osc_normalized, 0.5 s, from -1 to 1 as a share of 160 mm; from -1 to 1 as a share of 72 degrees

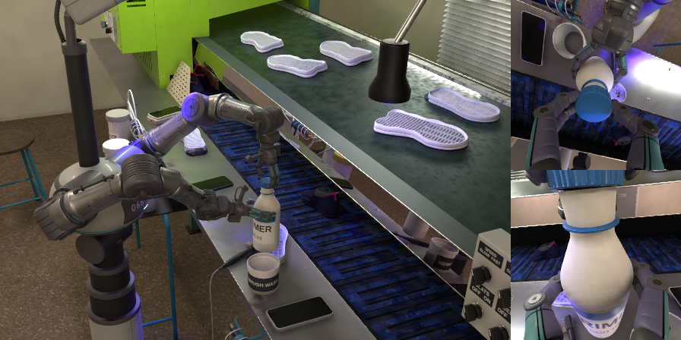R 411 159 937, 67 69 -28, 72 -70 0, 61, tips 0 -35 96, 8 37 97, -8 37 97. L 412 161 1020, 0 0 -100, -86 51 0, 29, tips 0 19 95, 8 -20 96, -8 -21 97. Camera 901 -1082 1721, -35 82 -45, 92 39 1

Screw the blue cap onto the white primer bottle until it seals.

[0.000, 0.000, 0.000, 0.000, 0.000, 0.000, -0.10, 0.000, 0.000, 0.000, 0.000, 0.000, 0.000, 0.000, 0.000, 0.000, 0.001, 0.001, -0.056, 0.000, 0.000, 0.000, 0.67, 0.000, 0.000, 0.000, 0.000, 0.000, 0.000, 0.000, 0.000, 0.000]
